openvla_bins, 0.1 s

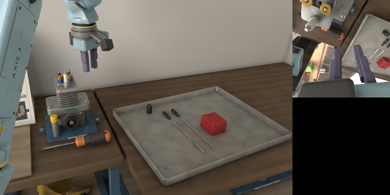R -164 -86 756, -3 88 48, 51 -40 76, 22. Base. Camera 507, 3 -88 -48

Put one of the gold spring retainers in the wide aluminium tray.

111 125 127 128 122 125 78 128 128 128
